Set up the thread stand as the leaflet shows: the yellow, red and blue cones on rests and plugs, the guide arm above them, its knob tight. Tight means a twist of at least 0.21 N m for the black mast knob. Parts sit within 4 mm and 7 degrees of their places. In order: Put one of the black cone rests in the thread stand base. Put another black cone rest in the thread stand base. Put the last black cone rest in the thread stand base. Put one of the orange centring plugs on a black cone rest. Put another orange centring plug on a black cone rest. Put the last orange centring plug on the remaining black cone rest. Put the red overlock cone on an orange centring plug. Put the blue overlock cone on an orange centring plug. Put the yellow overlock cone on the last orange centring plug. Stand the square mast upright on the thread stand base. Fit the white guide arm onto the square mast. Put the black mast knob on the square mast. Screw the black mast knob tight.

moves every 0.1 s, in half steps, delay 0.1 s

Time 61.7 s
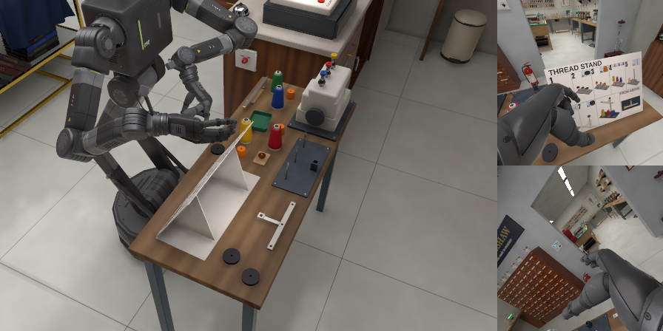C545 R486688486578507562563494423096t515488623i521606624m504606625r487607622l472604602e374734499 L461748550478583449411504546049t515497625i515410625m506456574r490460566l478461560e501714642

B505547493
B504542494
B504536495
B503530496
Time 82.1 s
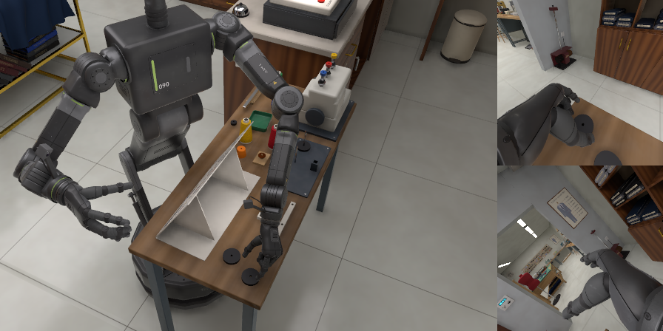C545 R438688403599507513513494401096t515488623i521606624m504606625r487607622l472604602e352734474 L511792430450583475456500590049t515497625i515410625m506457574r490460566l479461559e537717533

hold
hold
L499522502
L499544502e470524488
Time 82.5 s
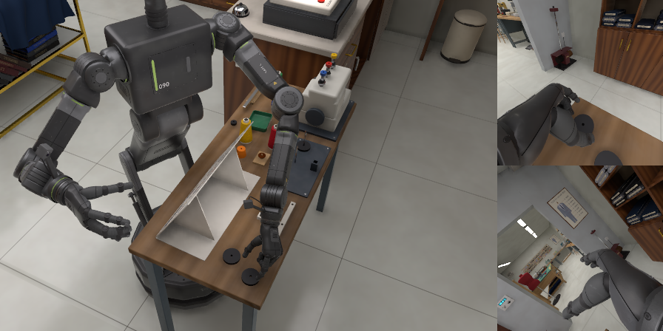C545 R438688403599507513513494401096t515488623i521606624m504606625r487607622l472604602e352734474 L511793430450583475456500590049t515497625i515410625m506457574r490460566l479461559e537717533

L499554502e463540492
L502544501499500502500
L501538503
L501530503
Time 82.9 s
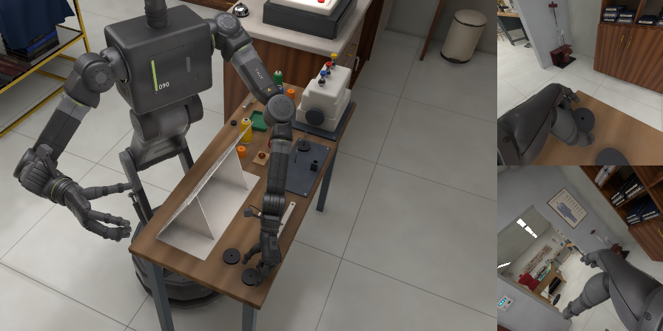C545 R438688403599507513513494401096t515488623i521606624m504606625r487607622l472604602e352734474 L511803430449583475456499590049t515497625i515410625m506457574r490460566l479461559e530725532

L499518502
hold
hold
hold
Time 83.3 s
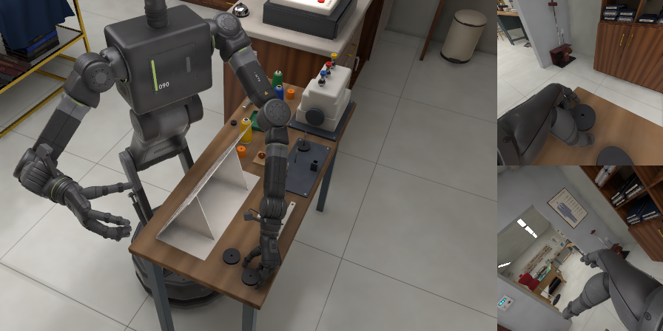C545 R438688403599507513513494401096t515488623i521606624m504606625r487607622l472604602e352734474 L511806430450583475456500590049t515497624i515410625m506457574r490460566l479461559e527728532

Lt500496500i500505500
hold
Lt500496500i500505500
Lt500496500i500505500
Lt500496500i500505500
Lt500496500i500505500
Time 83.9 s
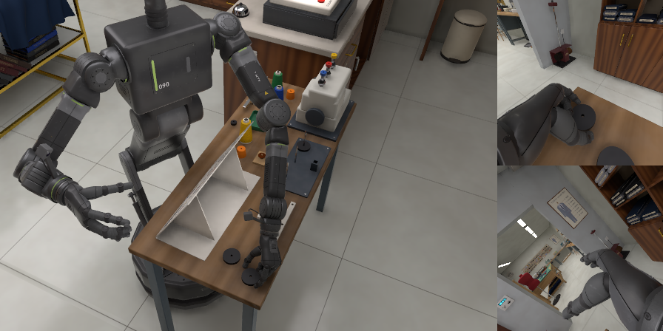C545 R438688403599507513513494401096t515488623i521606624m504606625r487607622l472604602e352734474 L511806430450583475456500590040t515492624i515417625m506457574r490460566l479461559e527728532

Lt500496500i500505500
Lt500496500i500505500
Li500505500
Lt500499500i501502500
Lt500493499i501507499m500500498r500500498l500500499
Lt500487499i501513498m500500497r500500497l500500497
Lt500485499i501514498m500500497
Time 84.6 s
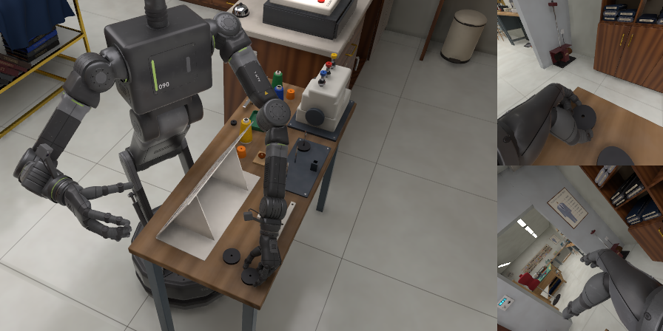C545 R438688403599507513513494401096t515488623i521606624m504606625r487607622l472604602e352734474 L511806430450583475456500590035t516489624i515422625m506457573r490460565l479461559e527728532

Lt500484498i501515498m500500497r500500497l501499497
Lm500500497r500500497
Lm500500497l501499498
Lm500500497r500500497l500500498
L501494503500502500500
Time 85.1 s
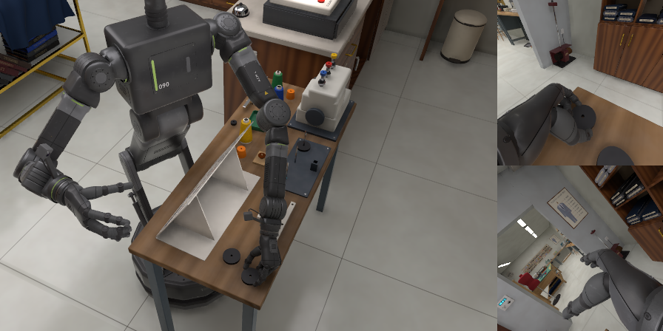C545 R438688403599507513513494401096t515488623i521606624m504606625r487607622l472604602e352734474 L511806430450583475456500590034t515488624i515422625m506456568r490460560l479460554e527728532

L501466504501504498500m500500497r500499497l500500498
L501434509503508499500
L504410527505518497500m500500497r500499498l500499498e576420512
L506404548508528494500
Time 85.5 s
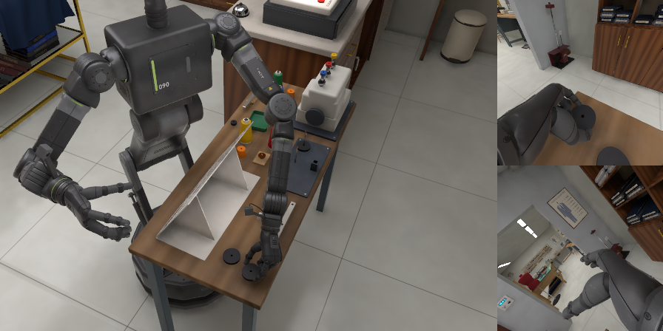C545 R438688403599507513513494401096t515488623i521606624m504606625r487607622l472604602e352734474 L511798431449584478459499591034t515488624i515422625m506456565r490459558l478459552e532722532

L510404566510534495500
L513408576512538495500t501485499m500498499r500499499l500499499
L516418581511542497500
L518428581511544499500
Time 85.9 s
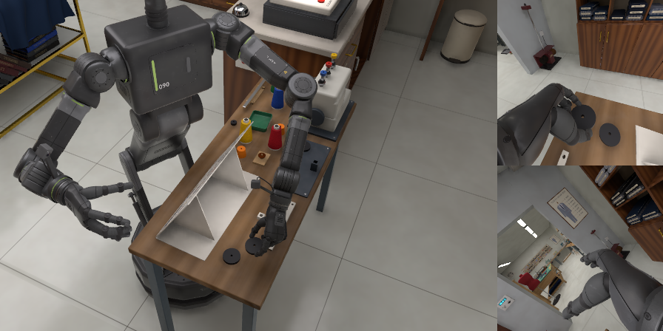C545 R438688403599507513513494401096t515488623i521606624m504606625r487607622l472604602e352734474 L514778447450587499485493599034t515488624i515422625m506455563r490458556l478458551e551707543

L522440583510542501500r500498499
L525448584510542501500
L529460585510544501500e525482540
L533468586510544503500
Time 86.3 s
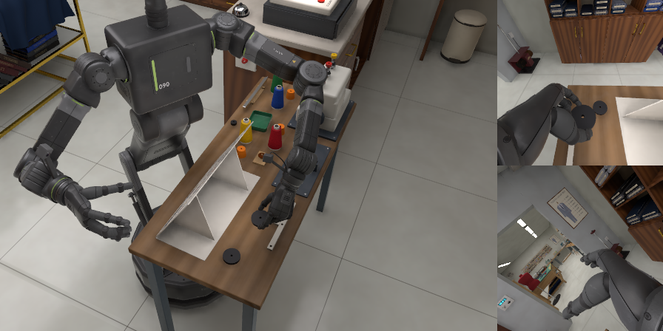C545 R438688403599507513513494401096t515488623i521606624m504606625r487607622l472604602e352734474 L518769462453587516509487599035t515488625i515422625m506455563r490457555l478458551e556705551

L536478585509542505500
L536486583509542505500
L539494582508542507500
L539496582506542508500
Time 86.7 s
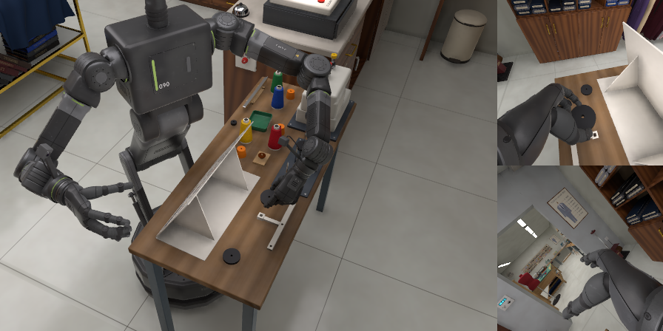C545 R438688403599507513513494401096t515488623i521606624m504606625r487607622l472604602e352734474 L525765479458584534537481591035t515488625i515422625m506454563r490457555l478458551e560703558

L541502582506542508500e506500521
L539504582504542508500e506498514
L541508582504542508500
L538510584501542509500
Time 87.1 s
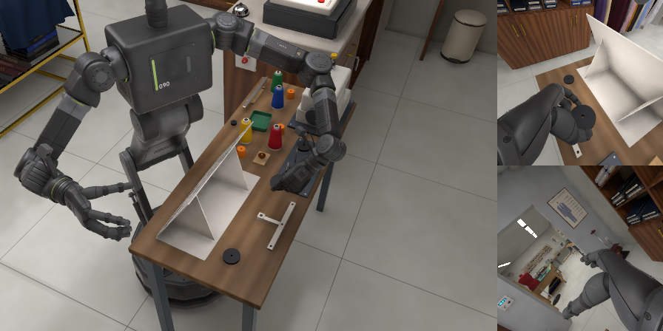C545 R438688403599507513513494401096t515488623i521606624m504606625r487607622l472604602e352734474 L535766498467580550565481573035t515488625i515422625m506454563r490457555l478458551e561703564

L538510584501542509500
L538510586501540509500
L535510587499540508500
L534510591498540508500e509496530
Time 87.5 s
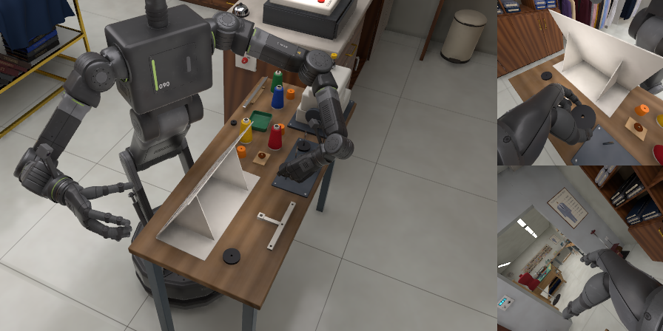C545 R438688403599507513513494401096t515488623i521606624m504606625r487607622l472604602e352734474 L542769513476579557582485555035t515488625i515422625m506454563r490457555l478458551e562705568

L533508595497542510500t502485498e510492535
L531506598497540510500
L531506600495540509500
L529508606493540508500
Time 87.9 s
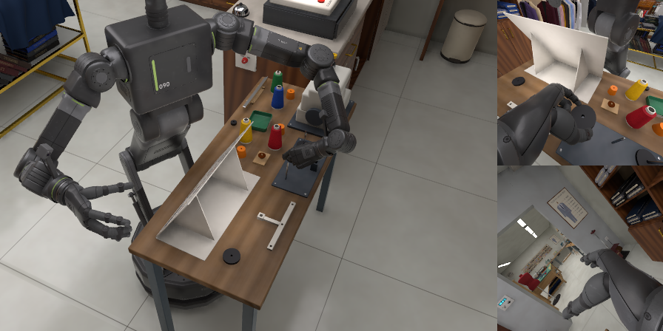C545 R438688403599507513513494401096t515488623i521606624m504606625r487607622l472604602e352734474 L550771535490580559596493526034t516488624i515422625m506454563r490457555l478458551e564703578

L526514609493538508500
L523518604493534508500
L515526578494526506500
L508532547494518504500
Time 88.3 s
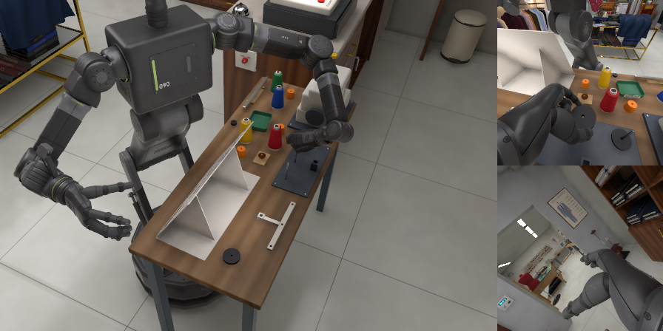C545 R438688404599507513513494401096t515488623i521606624m504606625r487607622l472604602e352734474 L555775555499583556600499503034t516488624i515422625m506454563r490457555l478458551e565703591

L502524520
hold
hold
hold
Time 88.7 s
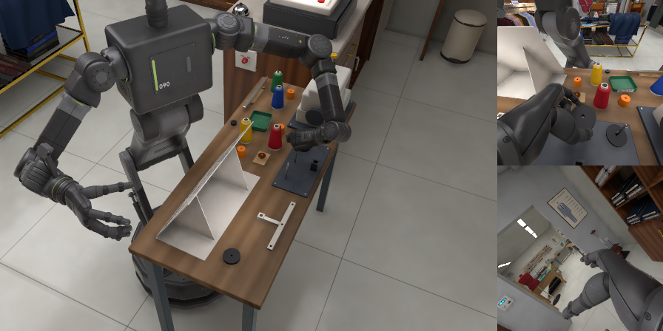C545 R438688403599507513513494401096t515488623i521606624m504606625r487607622l472604602e352734474 L555778557500583555600500499034t516488624i515422625m506454563r490457555l478458551e565703592

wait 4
L500498500
hold
hold
L500502500
L498504499t500485498
L497508501
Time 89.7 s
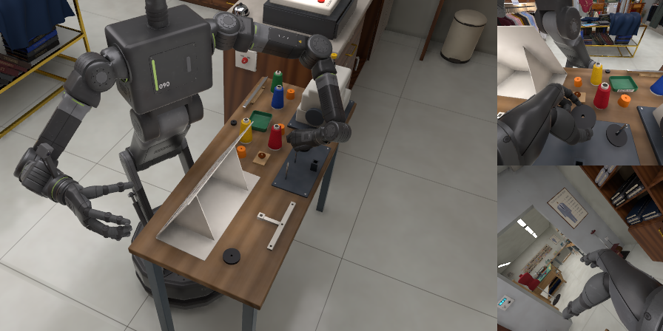C545 R438688404599507513513494401096t515488623i521606624m504606625r487607622l472604602e352734474 L555779557500583555600500500034t516488624i515422625m506454563r490457555l478458551e565704591

L497508501e501500492
L497510501e501498492
L498508499
L497508501
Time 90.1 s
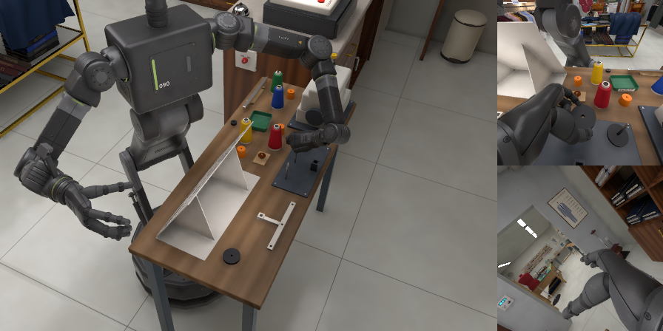C545 R438688403599507513513494401096t515488623i521606624m504606625r487607622l472604602e352733474 L555780557500583556600500500034t516488624i515422625m506454563r490457555l478458551e565704590

L499508502500502500500
L500508500
L500508500
L500506500
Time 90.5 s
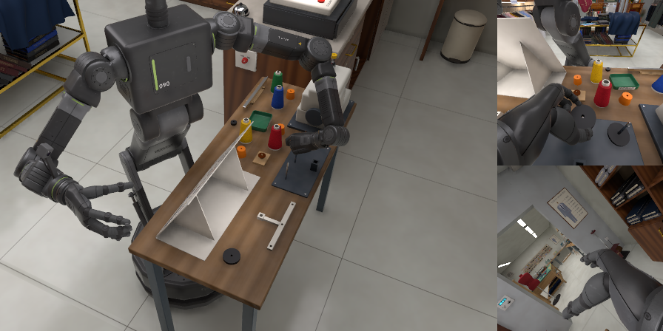C545 R438688403599507513513494401096t515488623i521606624m504606625r487607622l472604602e352734474 L555782557501583556600500499034t516488624i515422625m506454563r490457555l478458551e564705590

hold
L499500502
hold
hold
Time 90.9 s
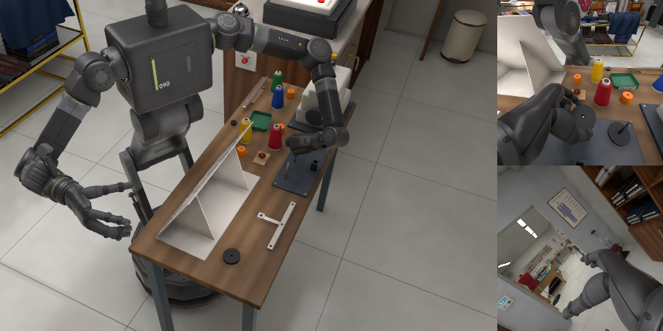C545 R438688403599507513513494401096t515488623i521606624m504606625r487607622l472604602e352733474 L555783557501583556600500499034t516488624i515422625m506454563r490457555l478458551e564705589

L500522500
L500544500
L500558500
L500558500
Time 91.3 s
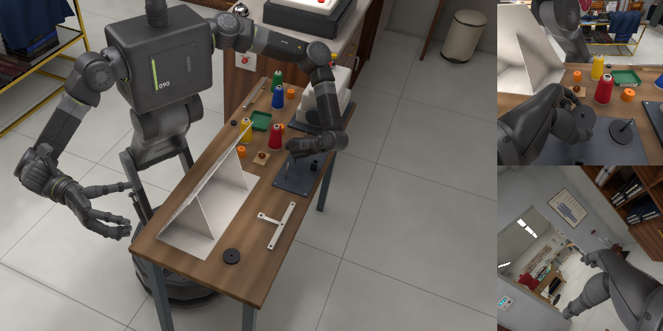C545 R438688403599507513513494401096t515488623i521606624m504606625r487607622l472604602e352733474 L555790557501583556600500499034t516488624i515422625m506454563r490457555l478458551e563709586

L497560501
L497556501
L499546502
L500530500
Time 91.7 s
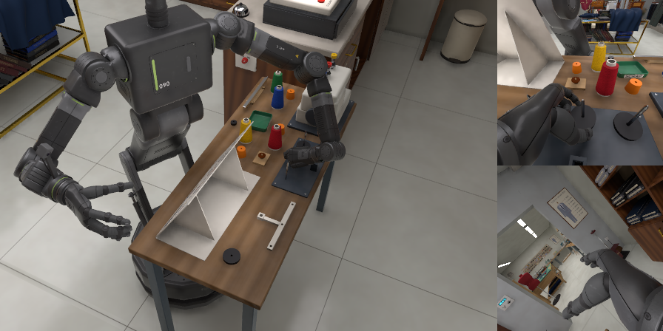C545 R438688403599507513513494401096t515488623i521606624m504606625r487607622l472604602e352733474 L554802557501583556600500499034t516488624i515422625m506454563r490457555l478458551e560716582

L500514500
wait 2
Lt499489499i501512499
Lt500496500i500504500
Lt500501500i500499500
Lt500501500i500499500
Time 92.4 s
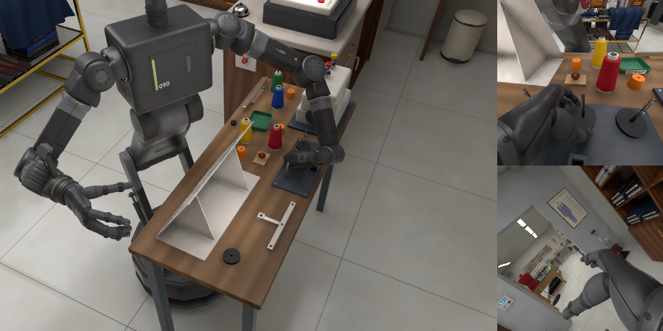C545 R438688403599507513513494401096t515488623i521606624m504606625r487607622l472604602e352733474 L555804557501583556600500499036t516489624i515421626m506454563r490457555l478458551e560717581

Lt500501500i500498500
Lt500502500i500498500
Lt500505500i500493500m500501502r500501501l500501501
Lt500506500i500491500m500501505r500501502l501503503
Lt500504500i500491500m500500506r500502506l501503506
Lt500501500m500500506r500501504l501501504
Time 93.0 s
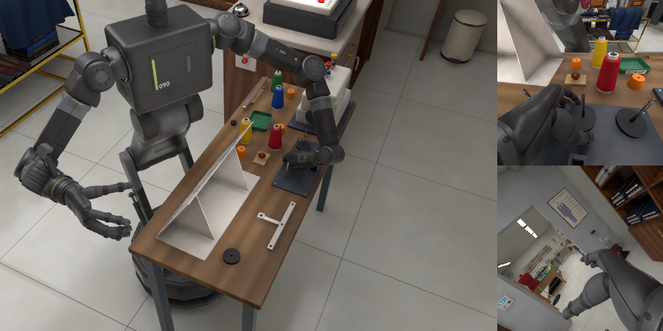C545 R438688403599507513513494401096t515488623i521606624m504606625r487607622l472604602e352733474 L554804557501583556600500499046t515495625i515413626m506456566r490458557l478460553e560717581

Lt500499500i500500499m500500505r500502506l500500502
Li500502500m500501505r500501505l500500502
Li500502500
hold
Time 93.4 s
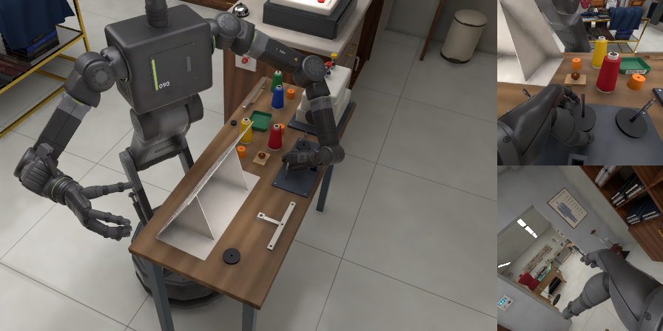C545 R438688403599507513513494401096t515488623i521606624m504606625r487607622l472604602e352733474 L554804557501583556600500499046t516495624i515411625m506456573r490460564l478461557e560717581

Li500501500r500500501l500500502
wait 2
L500464500500494500500t499503500i500497500e512474514
L499430497501488498500
L495404484499478496500
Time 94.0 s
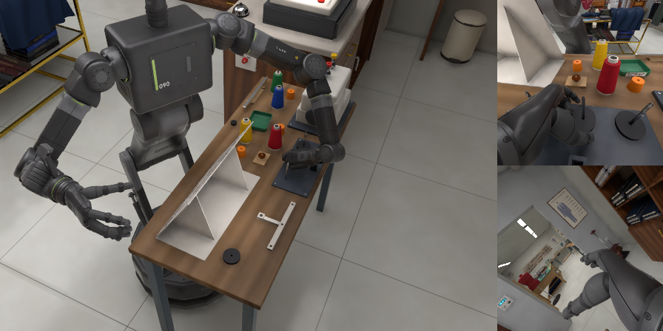C545 R438688403599507513513494401096t515488623i521606624m504606625r487607622l472604602e352734474 L554797556499583556600499503048t515496625i515410625m506456574r490460566l478461559e562712584

L485402470499470496500
L474414450499464497500
L465434432501460498500
L461458420501460498500
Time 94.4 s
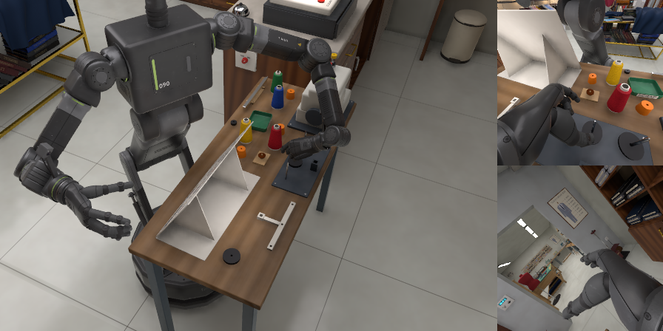C545 R438688404599507513513494401096t515488623i521606624m504606625r487607622l472604602e352734474 L549781547489584554597497526049t515497625i515409625m506456574r490460566l478461559e564705589

L460476416499460496500e502494480
L459490418499460497500
L461496420499460497500
L461498424496460499500
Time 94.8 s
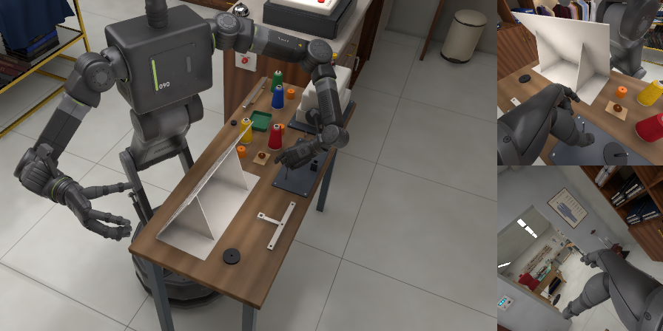C545 R438688403599507513513494401096t515488623i521606624m504606625r487607622l472604602e352734474 L542777532478584550587495548049t515497625i515409625m506456574r490460566l478461559e564705586

L463500427496460499500
L464502430496460499500
L464502430496460499500
L464500430496462499500e498502487
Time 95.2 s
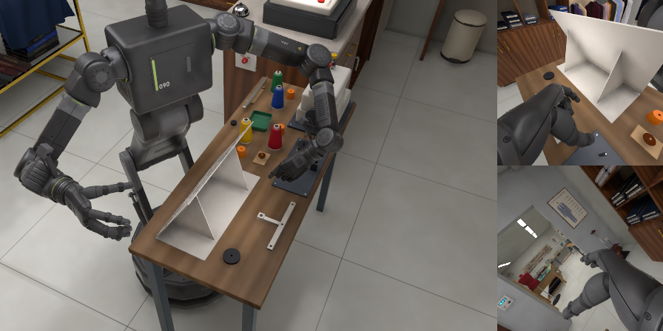C545 R438688403599507513513494401096t515488623i521606624m504606625r487607622l472604602e352734474 L534778516466585540570495571049t515497625i515409625m506456574r490460566l478461559e563708583

L464500430496462499500
L465502432496460501500
L465504434496460501500
L465502434496460501500
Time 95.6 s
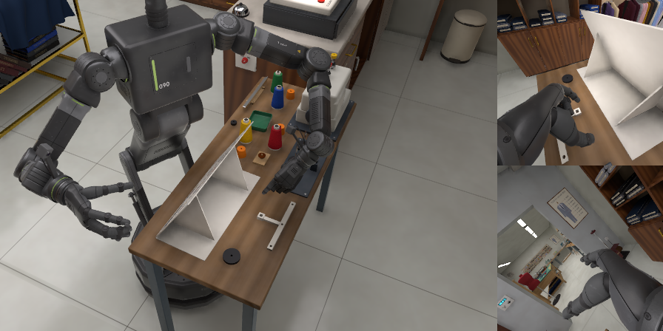C545 R438688403599507513513494401096t515488623i521606624m504606625r487607622l472604602e352734474 L526778501456585528549496587049t515497625i515409625m506456574r490460566l478461559e563709580

L463502433496460501500
L461504433497460503500e496500473
L459506432497460503500
L459506430497460501500
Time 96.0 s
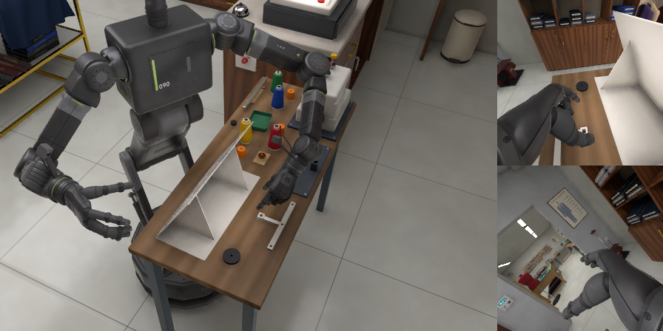C545 R438688403599507513513494401096t515488623i521606624m504606625r487607622l472604602e352734474 L517779484449585511519498598049t515497625i515409625m506456574r490460566l478461559e561710573

L458506434497462501500
L461504439497466501500
L465504447497470503500
L466506449497472503500e486488447
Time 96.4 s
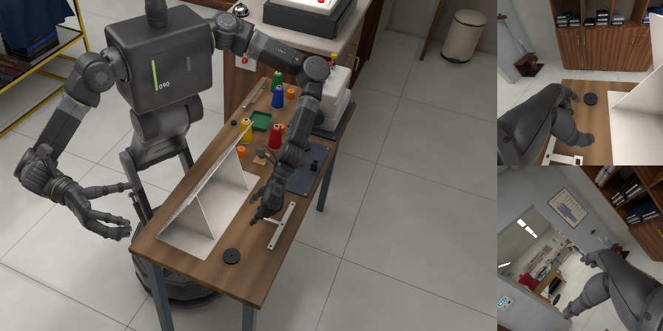C545 R438688403599507513513494401096t515488623i521606624m504606625r487607622l472604602e352734474 L510781472447585499498499600049t515497625i515409625m506456574r490460566l478461559e560708565

L464508448499472504500e475534467
L463510446499472504500e464576486
L465518440499468504500
L462528435499464504500
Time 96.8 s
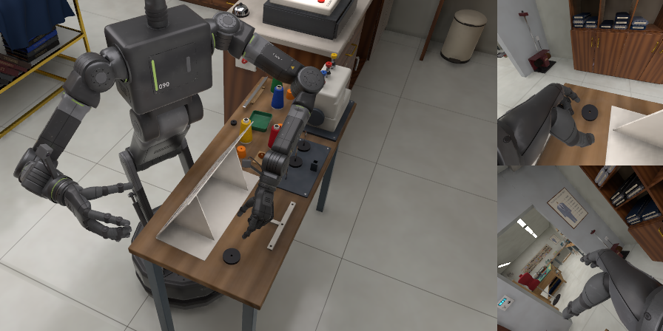C545 R438688403599507513513494401096t515488623i521606624m504606625r487607622l472604602e352734474 L502783460445583488479500598049t515497625i515409625m506456574r490460566l478461559e556714558

L463538440499466504500
L475544460499474502500
L489536482497484501500
L499520497
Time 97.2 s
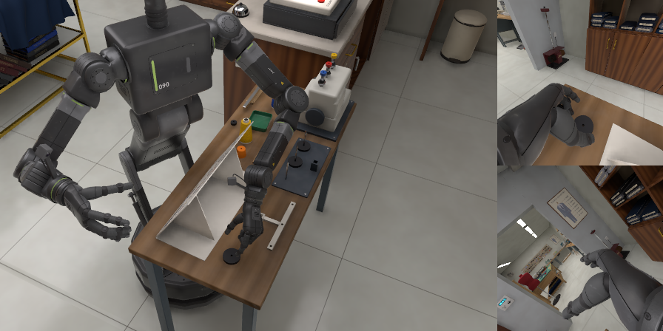C545 R438688403599507513513494401096t515488623i521606624m504606625r487607622l472604602e352734474 L496791449447581477460500591049t515497625i515409625m506456574r490460566l478461559e542732553

L501506503500496500500
hold
hold
L499520502
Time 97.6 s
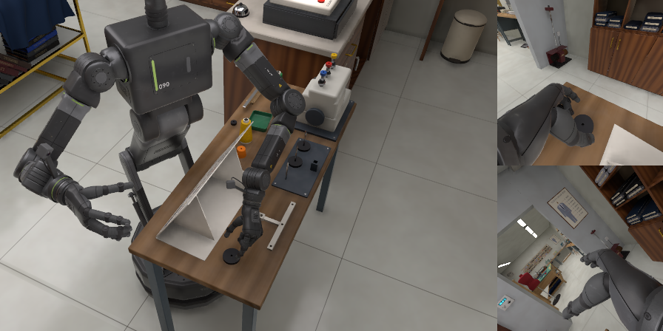C545 R438688403599507513513494401096t515488623i521606624m504606625r487607622l472604602e352734474 L496792449447581476458500591049t515497625i515409625m506456574r490460566l478461559e541734554

L497542501498502499500
L499552502
L502546501
L501540503
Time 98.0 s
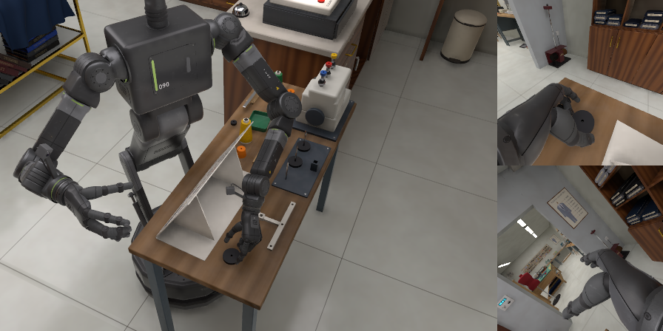C545 R438688403599507513513494401096t515488623i521606624m504606625r487607622l472604602e352734474 L496800449447581476459500591049t515497625i515409625m506456574r490460566l478461559e538736553

L499530502
L501516503
hold
hold
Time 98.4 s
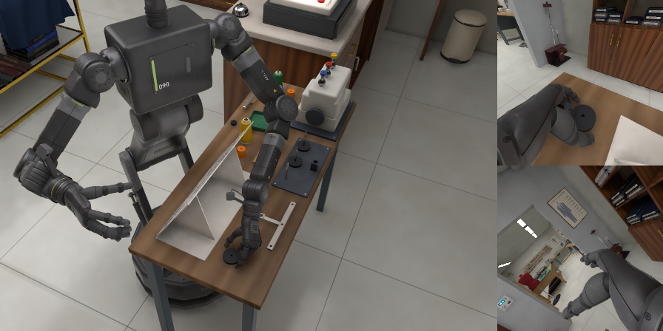C545 R438688403599507513513494401096t515488623i521606624m504606625r487607622l472604602e352734474 L496806449447581476459500591050t515497625i515409625m506456574r490460566l478461559e535738552

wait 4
L501498504
Lt500499500
hold
hold
L500500500
hold
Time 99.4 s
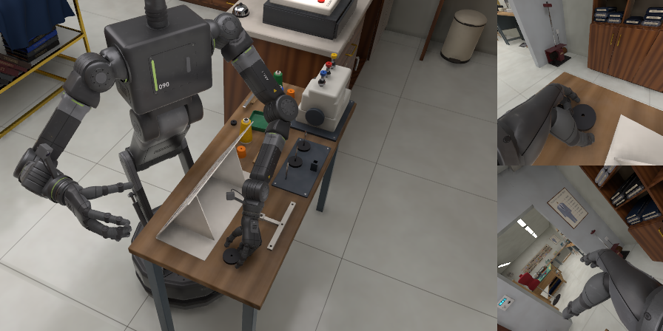C545 R438688403599507513513494401096t515488623i521606624m504606625r487607622l472604602e352734474 L496806449447581476459500591049t515497625i515409625m506456574r490460566l478461559e535738553

L501498503
L501498503
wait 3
Lt499500499
Lt499499500i500501500
Lt500495500i500505500
Lt500494500
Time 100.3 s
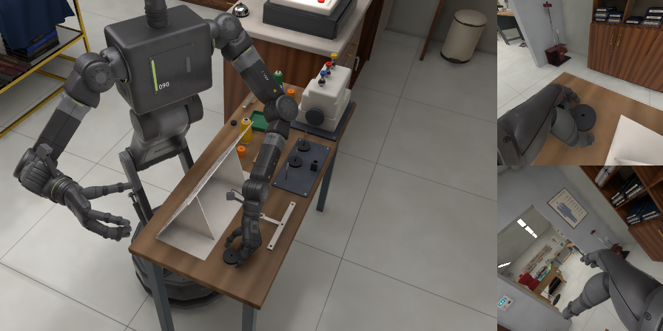C545 R438688403599507513513494401096t515488623i521606624m504606625r487607622l472604602e352734474 L496806449447581476459500591049t515497624i515410625m506456574r490460566l478461559e535738552

Li500505500
Lt500495500i500505500
Lt500495500i500505500
Lt500495500i500505500
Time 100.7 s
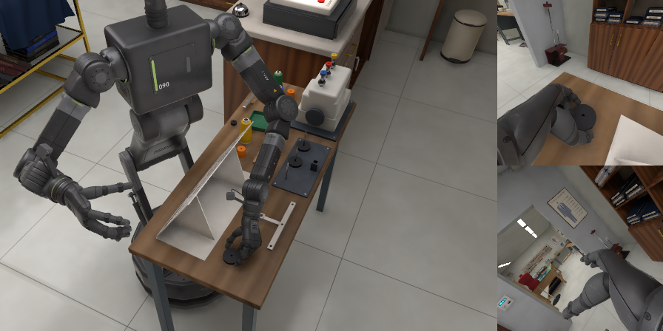C545 R438688403599507513513494401096t515488623i521606624m504606625r487607622l472604602e352734474 L496806449447581476459500591037t516489624i515418625m506456574r490460566l478461559e535738552

Lt499496500i500505500
Lt499500500i500501500
Lt500494500i501506500m500500499r500500499
Lt500488499i501511499m500500497r500500497l501500497
Lt500485498i501514498
Lm500500497r500500497
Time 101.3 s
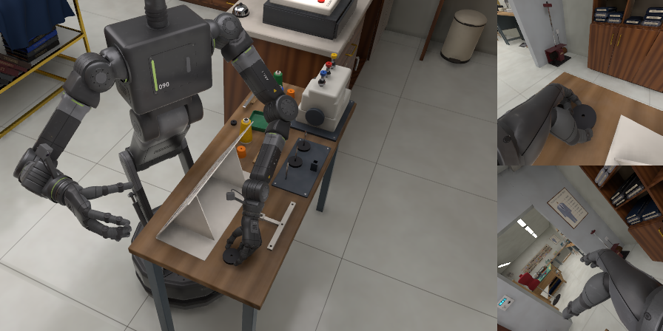C545 R438688403599507513513494401096t515488623i521606624m504606625r487607622l472604602e352734474 L496806449447581476459500591034t516488624i515421625m506456572r490460564l479461558e535738552

Lt500484498i501515498m500500497r500500497l501499498
Lm500500497l501499498
Lm500500497r500500497l500499498
hold
Lm500500497r499500497l500500498
L499488502500498500500
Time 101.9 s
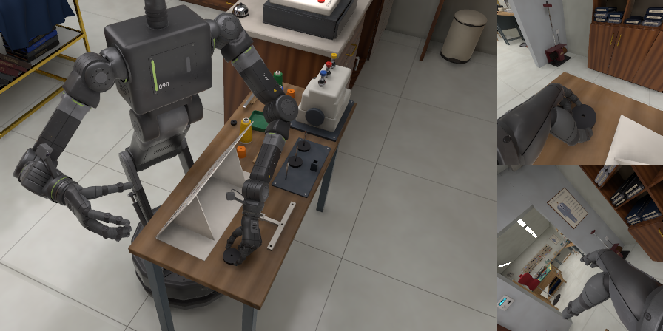C545 R438688403599507513513494401096t515488623i521606624m504606625r487607622l472604602e352734474 L496806449447581476459500591034t516487624i515421625m506456566r490460559l479460553e535738552

L502462501502496501500m500500497r500499498l500499498
L509436497503492503500
L532426485508484507500
L550432476511476510500t502485498m500499499r499499499l500499499
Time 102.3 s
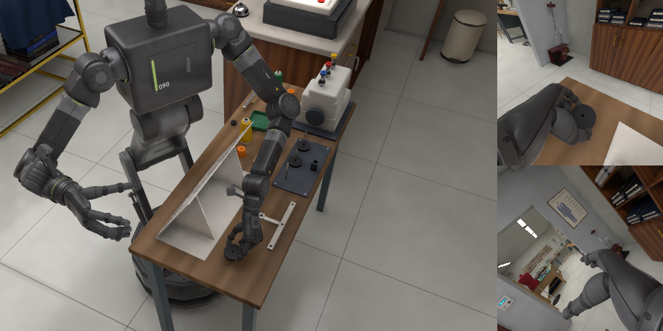C545 R438688403599507513513494401096t515488623i521606624m504606625r487607622l472604602e352734474 L498796448447581475453497588034t515487624i515421625m506456563r491459557l478459552e538736553

L569440468513468511500
L575450470512466508500e513472479
L576450472511464504500r500498499e511472478
L575448476510462501500e508476482
